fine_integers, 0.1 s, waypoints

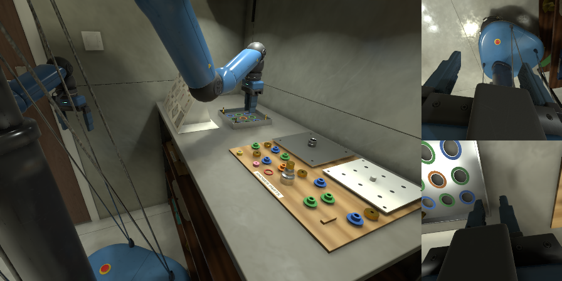R 567 -368 96, 1 -1 -100, -77 -64 0, 26. L 243 260 46, 0 0 -100, 25 -97 0, 94. Base. Camera -293 -485 377, 84 29 -46, 33 -94 1
56732,-36751,9610,28418,-13354,148,2577,24289,26012,4570,-31153,-3908,43,9400,0,0,0

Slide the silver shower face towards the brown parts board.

59734,-38667,8210,28475,-13302,218,2577,24249,26031,4493,-31149,-3791,-36,9400,-28,-8,-9
